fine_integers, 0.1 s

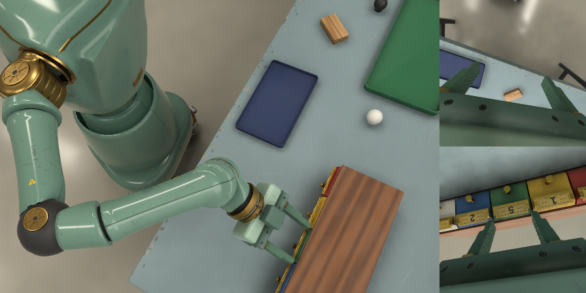R 724 -332 90, 76 -11 -64, 14 99 0, 65. L 456 204 207, 0 0 -100, 0 100 0, 110. Base. Camera 700 -479 844, -22 34 -91, 93 36 -9
72424,-33165,8951,1540,22631,-769,6489,45577,20419,20732,25,-31411,3,11000,0,0,0

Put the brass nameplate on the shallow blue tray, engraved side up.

73025,-33250,8280,1526,22638,-758,6489,45579,20419,20725,24,-31414,2,11000,-12,2,1
